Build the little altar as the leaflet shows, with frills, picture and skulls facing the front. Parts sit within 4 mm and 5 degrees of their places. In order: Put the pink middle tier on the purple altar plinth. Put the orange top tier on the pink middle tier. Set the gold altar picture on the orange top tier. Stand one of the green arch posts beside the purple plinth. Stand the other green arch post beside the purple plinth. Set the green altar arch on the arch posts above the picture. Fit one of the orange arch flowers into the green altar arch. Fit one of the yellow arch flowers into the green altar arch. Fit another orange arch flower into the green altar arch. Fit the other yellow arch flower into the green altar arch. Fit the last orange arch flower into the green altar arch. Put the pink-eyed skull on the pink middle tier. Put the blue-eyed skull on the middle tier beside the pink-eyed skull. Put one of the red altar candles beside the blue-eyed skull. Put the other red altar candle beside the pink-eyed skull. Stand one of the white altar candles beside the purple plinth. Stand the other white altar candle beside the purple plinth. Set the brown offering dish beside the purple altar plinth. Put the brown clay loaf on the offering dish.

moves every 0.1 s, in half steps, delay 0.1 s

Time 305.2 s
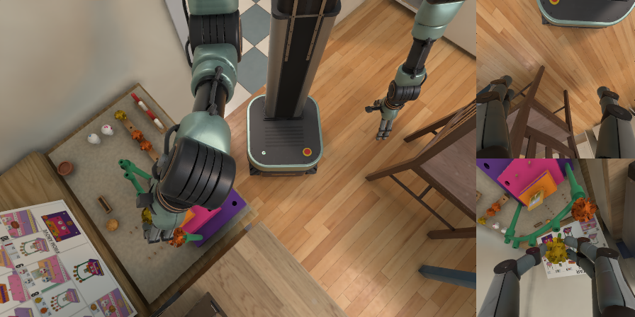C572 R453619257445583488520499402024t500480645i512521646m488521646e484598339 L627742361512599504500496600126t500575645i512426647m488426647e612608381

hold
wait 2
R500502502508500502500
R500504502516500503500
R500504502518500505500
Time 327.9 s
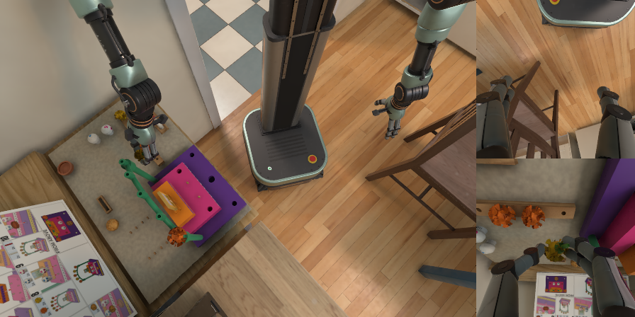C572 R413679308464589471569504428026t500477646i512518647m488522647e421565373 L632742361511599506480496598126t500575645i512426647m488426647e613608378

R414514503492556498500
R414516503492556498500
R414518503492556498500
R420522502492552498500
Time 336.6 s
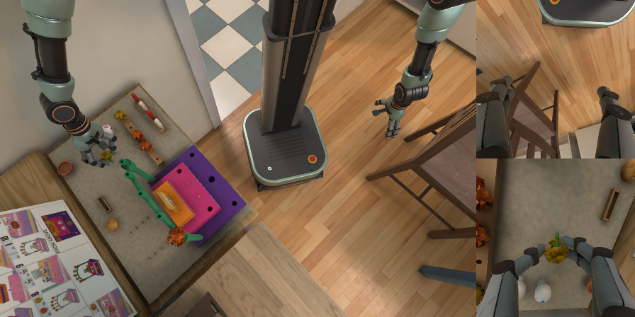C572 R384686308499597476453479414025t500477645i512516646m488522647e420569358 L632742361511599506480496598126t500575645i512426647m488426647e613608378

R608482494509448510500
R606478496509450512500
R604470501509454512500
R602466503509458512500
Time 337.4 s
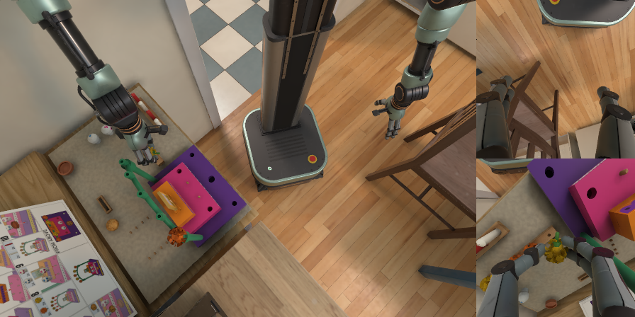C572 R426674307494599487518488402025t500477645i512516646m488522647e412551357 L632742361511599506480496598126t500575645i512426647m488426647e613608378

R586430459484460531500
R571428448478464535500
R565426438472466538500
R557426437470468538500
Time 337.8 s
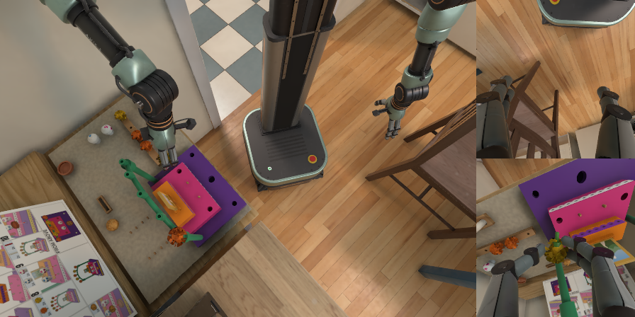C572 R442660298477593472546485413025t500477645i512516646m488522647e414555361 L632742361511599506480496598126t500575645i512426647m488426647e613608378

R555426437468468538500i500497499m500494498
R555424435468468540500
R550424431468470542500
R540422432468474542500
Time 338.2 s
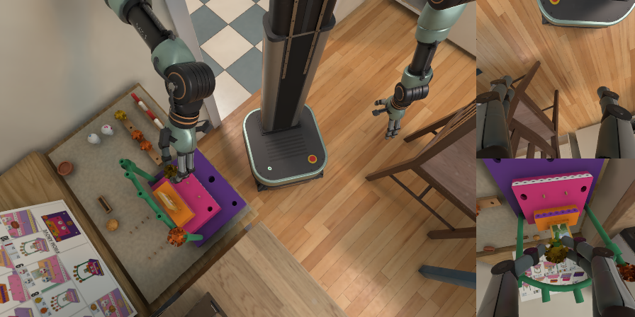C572 R453644284463576447569484429025t500477645i512516646m488522646e430576377 L632742361511599506480496598126t500575645i512426647m488426647e613608378

R526420431468478542500
R508420429468482544500
R492420426468488544500
R480426431468494542500
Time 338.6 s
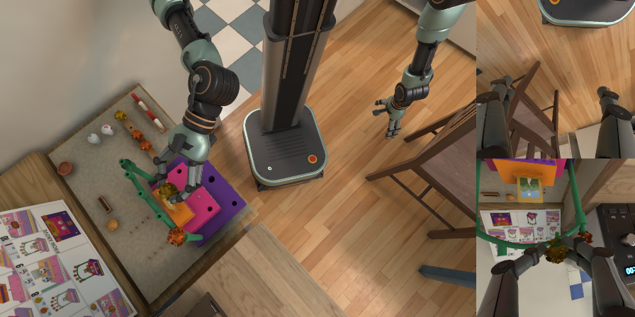C572 R457627268453550427582493443025t500477645i512516646m488522646e451590383 L632742361511599506480496598126t500575645i512426647m488426647e613608378

R481458447476496531500
R486492467483498521500
R493506484491498511500
hold
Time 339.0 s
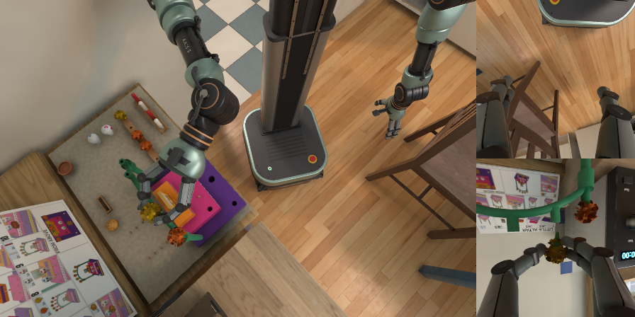C572 R453620258447528420583502445025t500477645i512516646m488522646e455595379 L632742361511599506480496598126t500575645i512426647m488426647e613608378

hold
hold
hold
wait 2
R498500502
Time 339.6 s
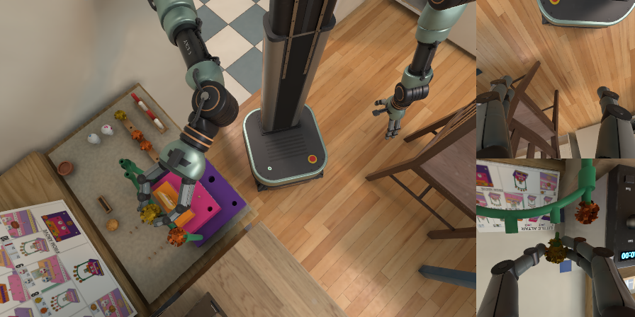C572 R453620258447527420584502445025t500477645i512516646m488522646e456595379 L632742361511599506480496598126t500575645i512426647m488426647e613608378

hold
hold
hold
R500502500498500508500
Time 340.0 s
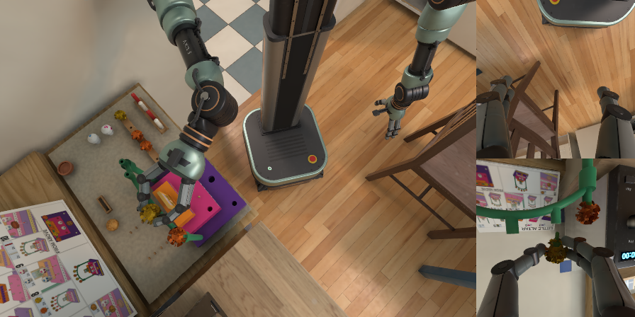C572 R453620258447527420584502445025t500477645i512516646m488522646e455595379 L632742361511599506480496598126t500575645i512426647m488426647e613608378

R500508498497500516500
R500510498495500520500
R502508500495500516500
R502504500497500510500
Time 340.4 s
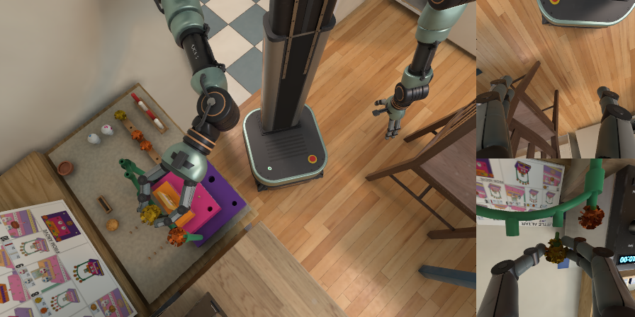C572 R453622258444520419583510445025t500477645i512516646m488522646e460597379 L632742361511599506480496598126t500575645i512426647m488426647e613608378

hold
hold
hold
R500502502
R500504502
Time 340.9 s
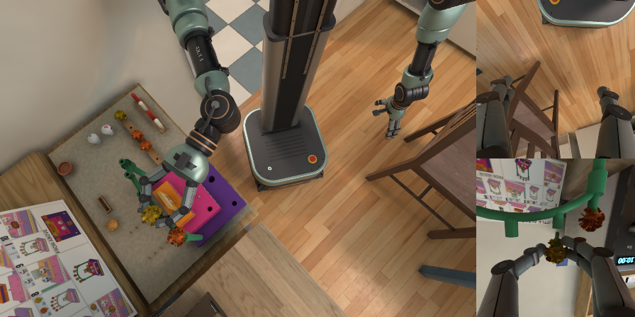C572 R453622257444517419583512445025t500477645i512516646m488522646e462598379 L632742361511599506480496598126t500575645i512426647m488426647e613608378

R500506502
R500506502
R500506502
R500506500
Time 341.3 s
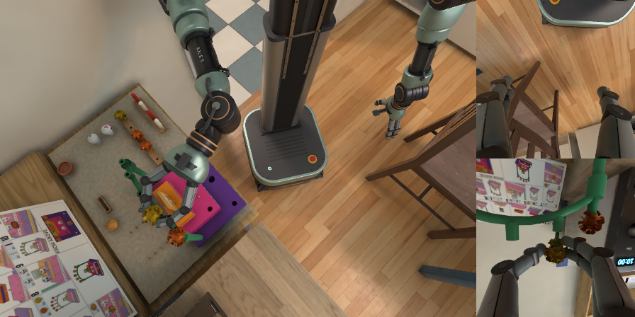C572 R453624258444517419583512445025t500477645i512516646m488522646e462598379 L632742361511599506480496598126t500575645i512426647m488426647e613608378

hold
hold
hold
R500508502i500498499m500493498
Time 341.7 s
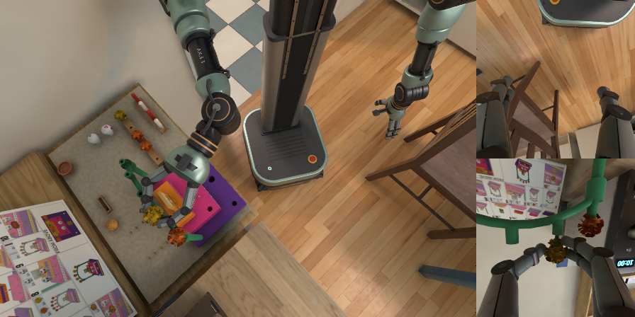C572 R453625258444517419583512445025t500477645i512516646m488522646e463598379 L632742361511599506480496598126t500575645i512426647m488426647e613608378

R500516502
R500514502
Rt500504499i500499500m500495499
hold
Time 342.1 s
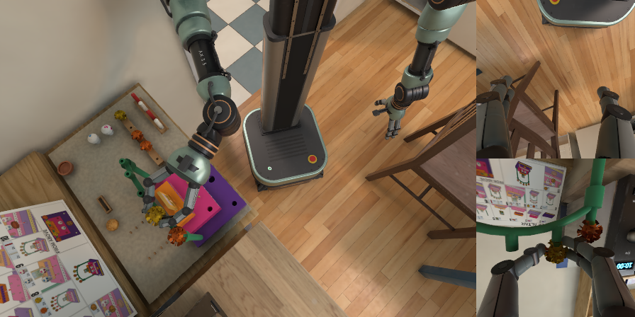C572 R453627258444517419583512445025t500477645i512516646m488521646e464598379 L632742361511599506480496598126t500575645i512426647m488426647e613608378

hold
Rt500502499i500499500m500497499
Rt500501500m500499500
Rt500499500i500501500m500501500
Rt500497500i500503500m500503500
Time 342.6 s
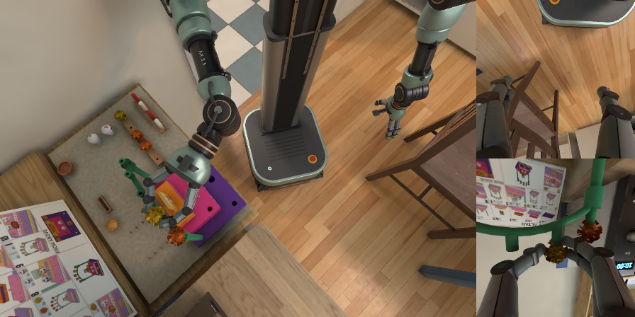C572 R453627258444517419583512445026t500476646i512517647m488522646e464598379 L632742361511599506480496598126t500575645i512426647m488426647e613608378

Rt500496500i500505500m500504500
Rt500492500i500512500m500508500
Ri500512500
Ri500510500
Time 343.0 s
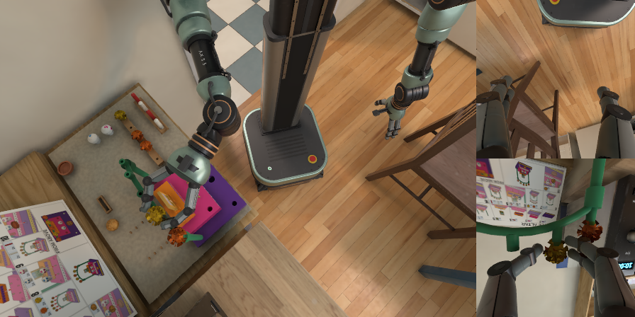C572 R453627258444517419583512445039t500470646i512524647m488528647e464598379 L632742361511599506480496598126t500575645i512426647m488426647e613608378

Rm500503500
hold
R505498510
R513494523
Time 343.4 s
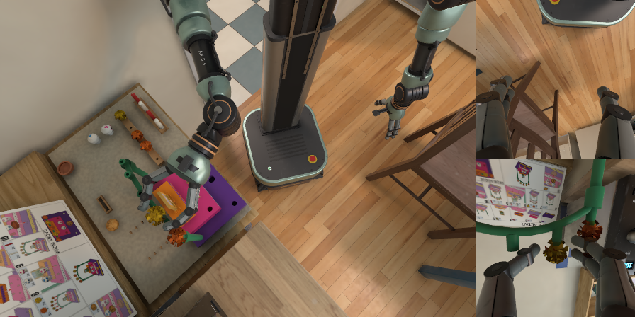C572 R453627258444517419583512445047t500467646i512532647m488532647e464598379 L632742361511599506480496598126t500575645i512426647m488426647e613608378

R520490543500502498500
R519486561500506496500
R496486574497516490500
R458486578495528482500
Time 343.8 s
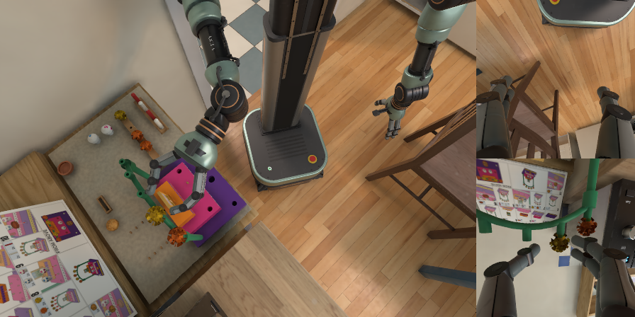C572 R456625267442519421581510443047t500467646i512532647m488532647e469596387 L632742361511599506480496598126t500575645i512426647m488426647e613608378

R430488578495536476500
R420488576495540474500
R418494578495542472500
R420502580494544470500
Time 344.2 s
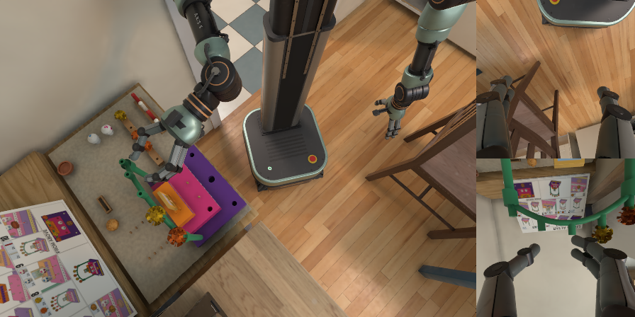C572 R443623284428527436565495424048t500467646i512532647m488532647e461589394 L632742361511599506480496598126t500575645i512426647m488426647e613608378

R424518578496546468500
R430538574498548466500
R441560563498544466500
R449580555500544466500
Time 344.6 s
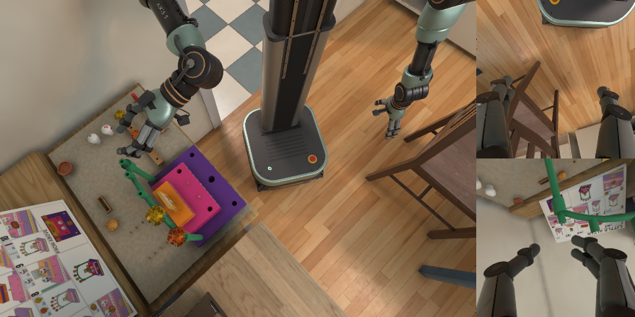C572 R428629300420543459536480409048t500467646i512532647m488532647e439577390 L632742361511599506480496598126t500575645i512426647m488426647e613608378

R460592544502540468500
R468598538502538468500
R472600534500534466500
R474604533500534466500
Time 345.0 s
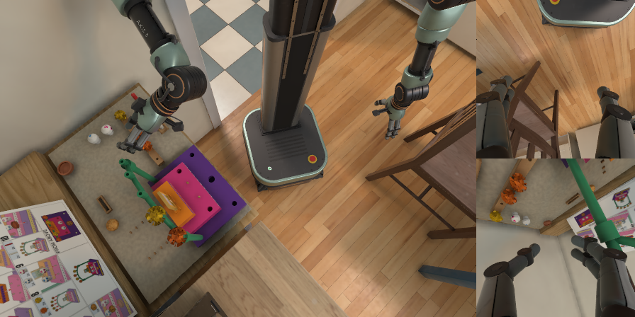C572 R420648310423561481505476403048t500467646i512532647m488532647e431574382 L632742361511599506480496598126t500575645i512426647m488426647e613608378

R474602533502532468500
R474604533502532468500
R477594527501528472500
R487578517499518480500
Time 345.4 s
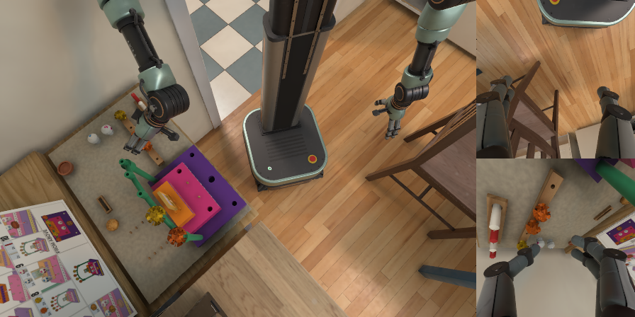C572 R415670317436577497478478405048t500467646i512532647m488532647e430576378 L632742361511599506480496598126t500575645i512426647m488426647e613608378

R495554510499510488500
R498522506
R500504502
hold
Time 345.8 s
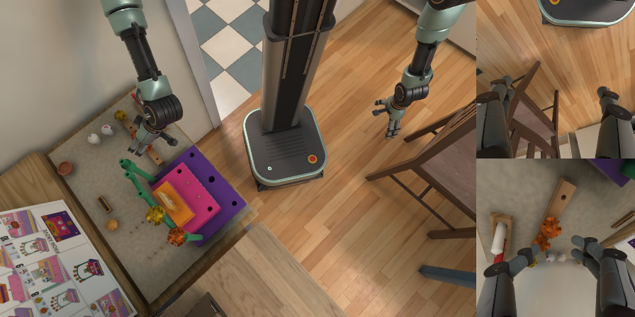C572 R413680319442581501470479407048t500467646i512532647m488532647e433580376 L632742361511599506480496598126t500575645i512426647m488426647e613608378

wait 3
R502498500
hold
hold
R500516500
R500534500
R502542500
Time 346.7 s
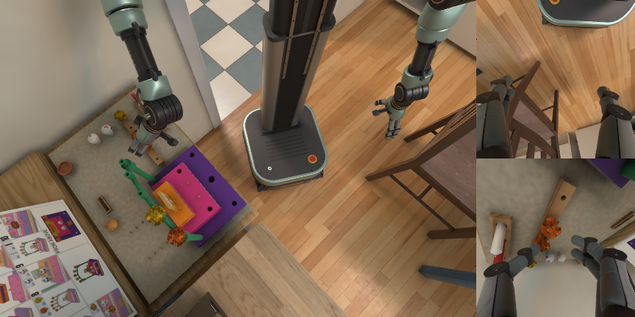C572 R413681319442581501470479407048t500467646i512532647m488532647e434581376 L632742361511599506480496598126t500575645i512426647m488426647e613608378

R502540500
R502532500
R502524500
R500512502
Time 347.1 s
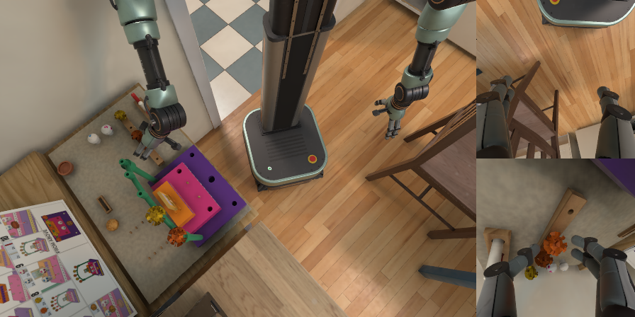C572 R414689319442581501470480407048t500467646i512532647m488532647e441587375 L632742361511599506480496598126t500575645i512426647m488426647e613608378

hold
hold
hold
Rt500505500i500495500m500495500
hold
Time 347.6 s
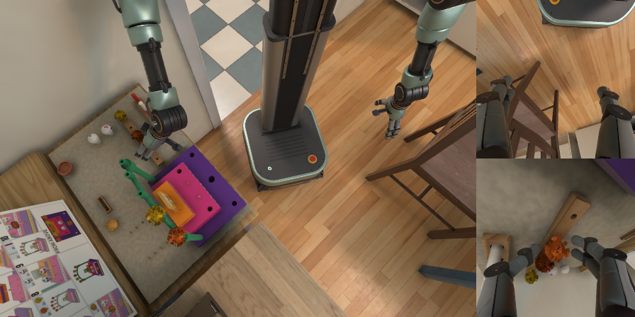C572 R414691319442581501470479407048t500467646i512532647m488532647e442588375 L632742361511599506480496598126t500575645i512426647m488426647e613608378

Rt500505500i500495500m500495500
Rt500505500i500495500m500495500
Rt500505500i500495500m500495500
Rt500505500i500495500m500495500
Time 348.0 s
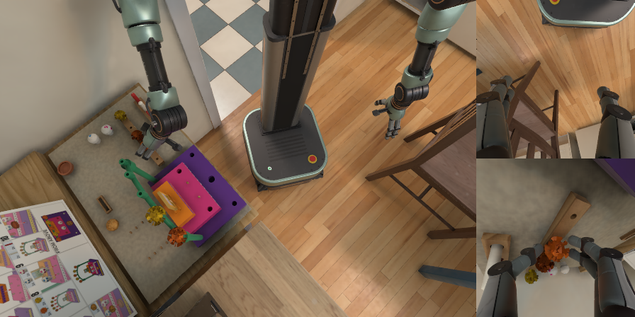C572 R414691319442581501470479407037t500473646i512526647m488526647e442588375 L632742361511599506480496598126t500575645i512426647m488426647e613608378

Rt500505500i500495500m500495500
Rt500501500i500495500m500499500
Rt500501500i500499500
Rt500505498i500498499m500496499
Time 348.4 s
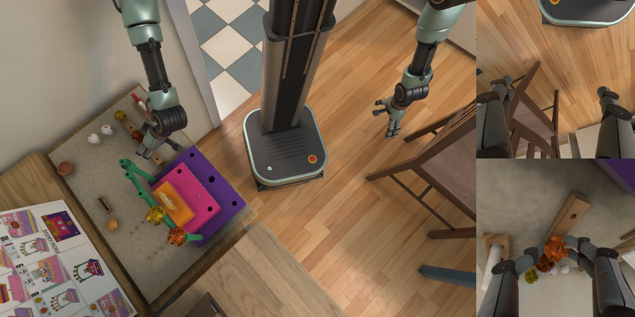C572 R414691319442581501470479407029t500476646i512522647m488523647e442588375 L632742361511599506480496598126t500575645i512426647m488426647e613608378

Rt500509497i500496498m500494498
Ri500495498
R502492500
R502478500t500507498
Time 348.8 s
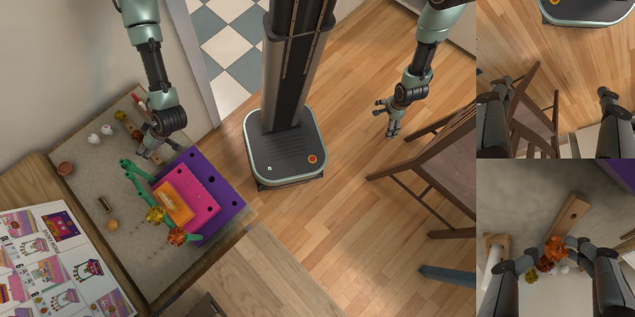C572 R413691319442581501470479407028t500477645i512522646m488523647e442588375 L632742361511599506480496598126t500575645i512426647m488426647e613608378

R506458496500498500500
R514440491498494500500
R529424482496488500500
R549414473494482502500
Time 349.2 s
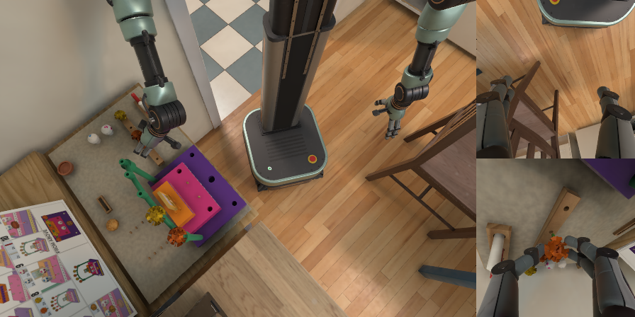C572 R415684318442581499472479406028t500477645i512521646m488523646e437584376 L632742361511599506480496598126t500575645i512426647m488426647e613608378

R564414469496478502500
R575414470498480502500
R579412470500480500500
R575416470500482500500
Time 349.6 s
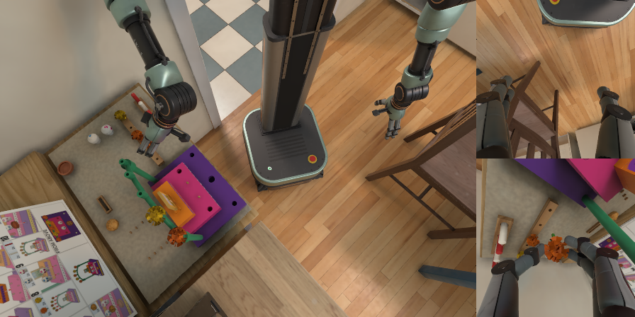C572 R427666311442581489485476404028t500477645i512521646m488523646e432577379 L632742361511599506480496598126t500575645i512426647m488426647e613608378

R570414464502482500500
R566414456502482500500
R561414449502480498500
R555414443502480498500
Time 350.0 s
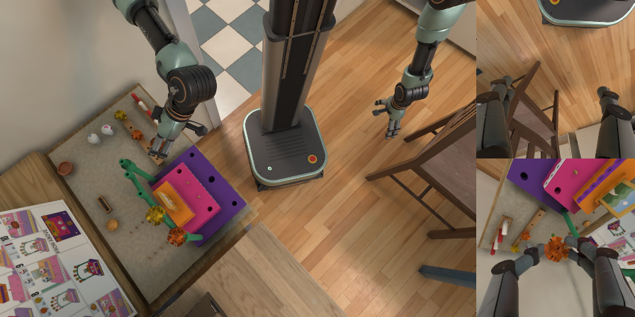C572 R441648304444581482498477403028t500477645i512521646m488523646e434579379 L632742361511599506480496598126t500575645i512426647m488426647e613608378

R551412437502480498500
R547412433502482496500
R534414430502482498500
R514418425500484500500
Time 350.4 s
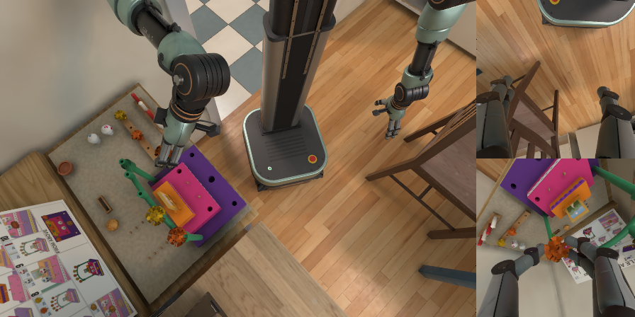C572 R452631291449583475511478403028t500477645i512521646m488523646e434584369 L632742361511599506480496598126t500575645i512426647m488426647e613608378

R488428425500488502500
R462444430500494504500
R449462439500500506500
R455486452500500504500
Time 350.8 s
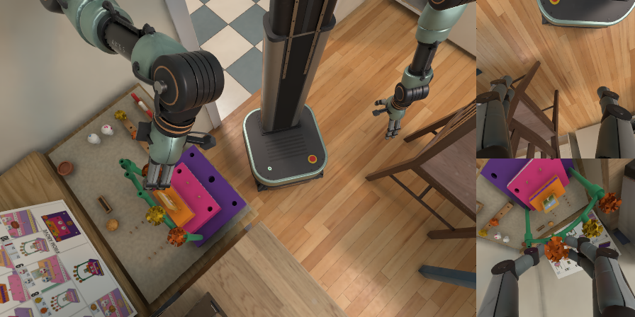C572 R450616276451582472520479404028t500477645i512521646m488523646e422574348 L632742361511599506480496598126t500575645i512426647m488426647e613608378

R470510472500500502500
R487514489
hold
hold
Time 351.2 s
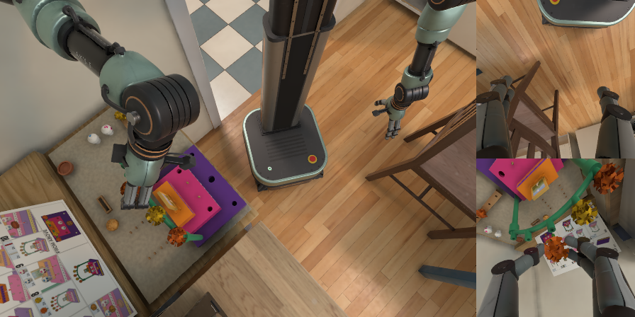C572 R443617268449581472520480404028t500477645i512521646m488523646e418566341 L632742361511599506480496598126t500575645i512426647m488426647e613608378

R500498502
hold
hold
hold
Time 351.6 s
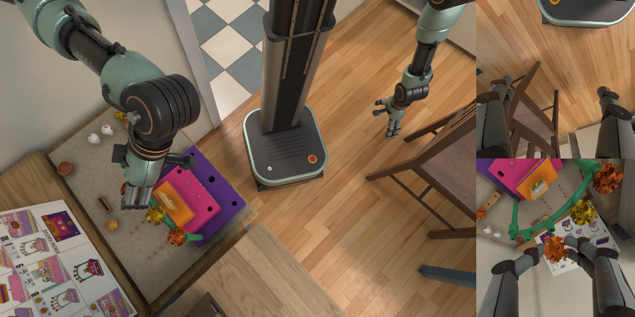C572 R443617268449581472520479404028t500477645i512521646m488523646e418565341 L632742361511599506480496598126t500575645i512426647m488426647e613608378

hold
hold
R502496504
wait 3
R500504502
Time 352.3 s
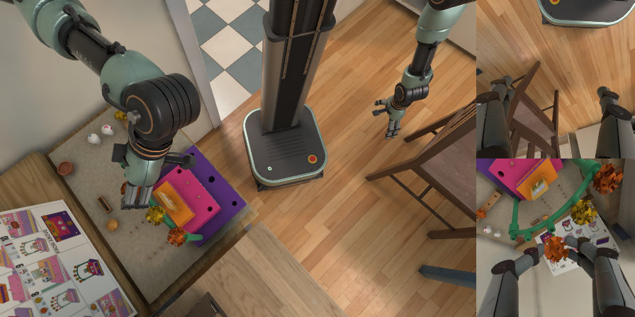C572 R443616269449581472520479404028t500477645i512521646m488523646e417565341 L632742361511599506480496598126t500575645i512426647m488426647e613608378

R500508502
R502510504
R502508504
R500508502
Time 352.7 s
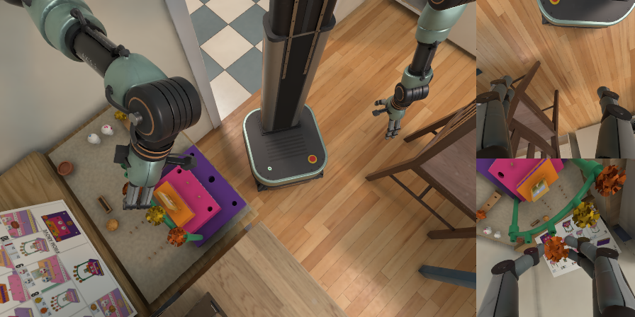C572 R443618269449581472520479404028t500477645i512521646m488523646e419568343 L632742361511599506480496598126t500575645i512426647m488426647e613608378

R500506502
R500504502
hold
hold
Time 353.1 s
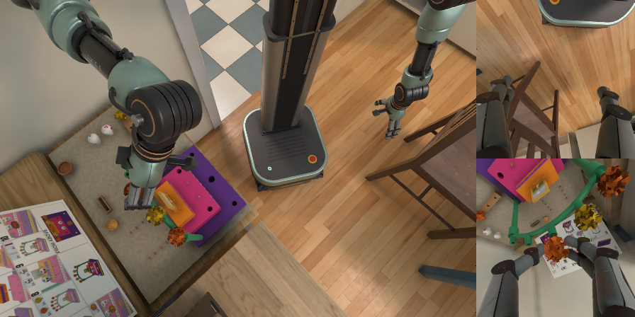C572 R443620269449581472520479404028t500477645i512521646m488523646e420570344 L632742361511599506480496598126t500575645i512426647m488426647e613608378

R502498502
hold
hold
R502508502
R502516502
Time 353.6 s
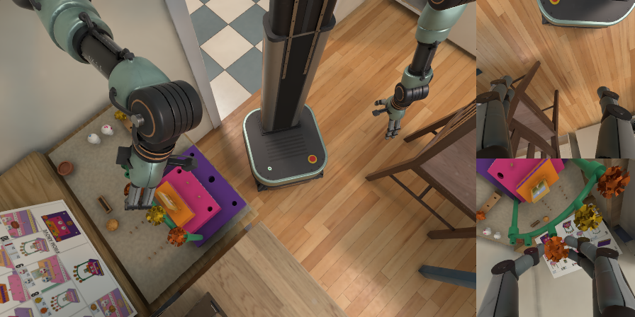C572 R443620269449581472520479404028t500477645i512521646m488523646e420570344 L632742361511599506480496598126t500575645i512426647m488426647e613608378

R500512504
hold
R500498502
hold
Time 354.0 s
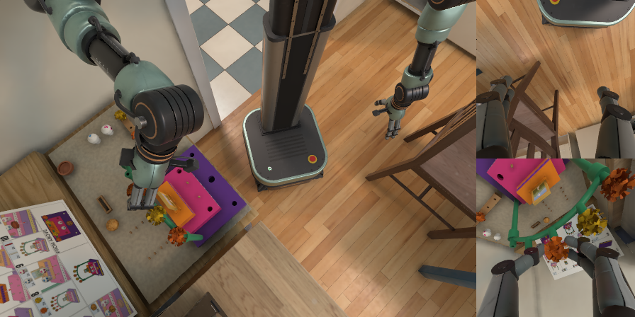C572 R443622269449581472520479404028t500477645i512521646m488523646e422574346 L632742361511599506480496598126t500575645i512426647m488426647e613608378

hold
Rt500506499
Rt500503499i500498499m500498499
Rt500499500i500501500m500501500
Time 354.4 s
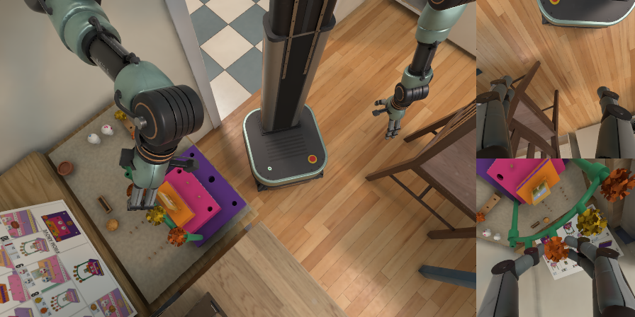C572 R443622269449581472520479404028t500477646i512521646m488523646e422574346 L632742361511599506480496598126t500575645i512426647m488426647e613608378

Rt500498500i500502500m500502500
Rt500497500i500503500m500503500
Rt500496500i500504500m500504500
Rt500492500i500508500m500507500
hold
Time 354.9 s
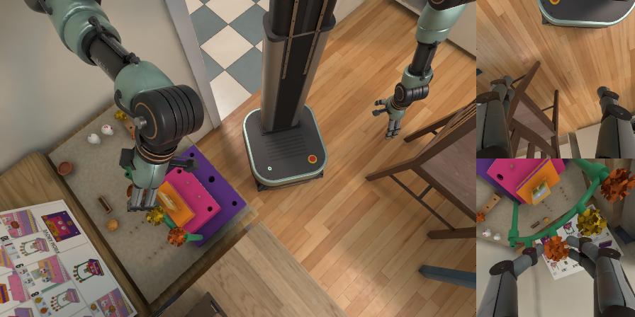C572 R443622269449581472520479404034t500474646i512524646m488526646e422574346 L632742361511599506480496598126t500575645i512426647m488426647e613608378

Ri500506500
Ri500503500
hold
R504490504
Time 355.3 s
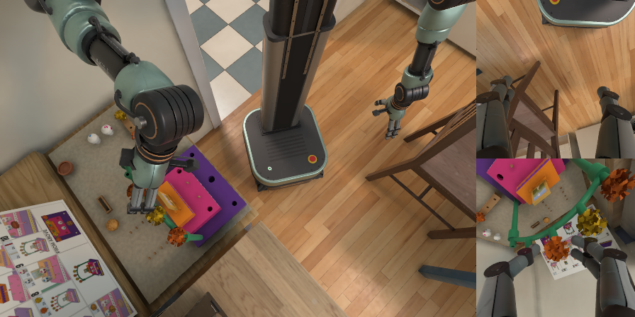C572 R443622269449581472520479404047t500467646i512532646m488532647e422574346 L632742361511599506480496598126t500575645i512426647m488426647e613608378

R508476506
R508458500502500500500
R504446492506500498500
R484450467514502495500
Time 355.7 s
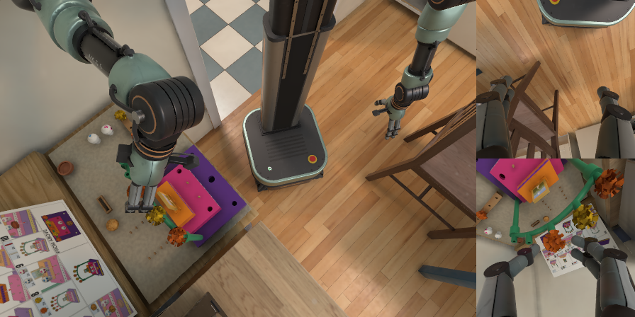C572 R444616269449581472520480404048t500467646i512532646m488532647e420571344 L632742361511599506480496598126t500575645i512426647m488426647e613608378

R463462436524506493500
R450494421530506490500
R452534422528504491500
R463556438524504493500
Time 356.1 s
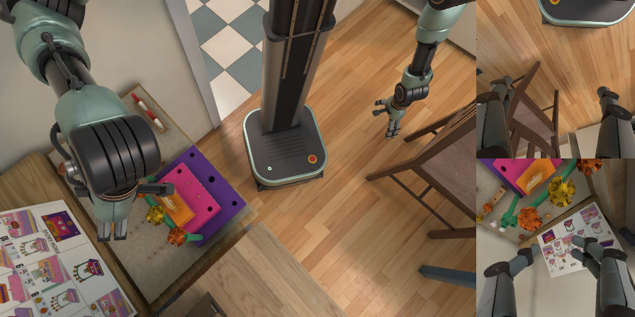C572 R436612256453588488516495401048t500467646i512532646m488532647e421569332 L632742361511599506480496598126t500575645i512426647m488426647e613608378

R476552457518502497500
R487532479510500499500
R494514494
hold
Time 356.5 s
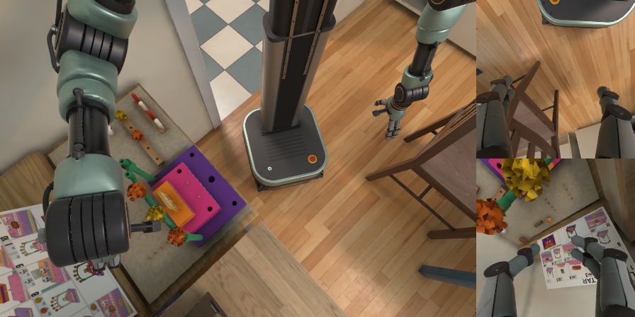C572 R432621248457590499514506401048t500467646i512532646m488532647e434582324 L632742361511599506480496598126t500575645i512426647m488426647e613608378

hold
hold
hold
hold
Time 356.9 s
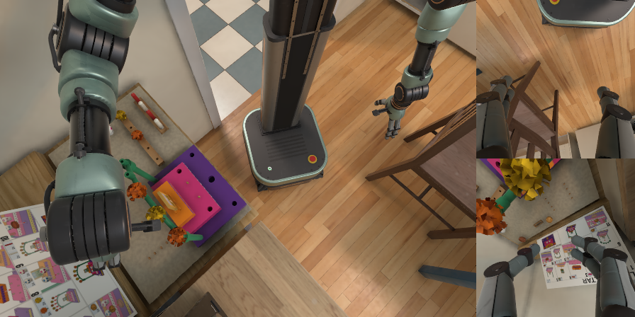C572 R431622248456590499515506401048t500467646i512532646m488532647e435582324 L632742361511599506480496598126t500575645i512426647m488426647e613608378

R500498502
hold
R498498502
hold
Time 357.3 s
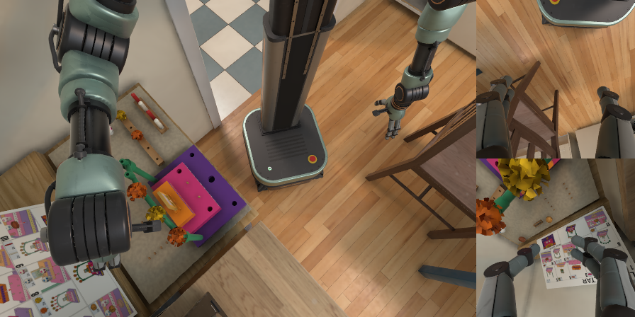C572 R431622248456590499515506401048t500467646i512532646m488532647e435583324 L632742361511599506480496598126t500575645i512426647m488426647e613608378

hold
B501500499
B503500493
B506500483
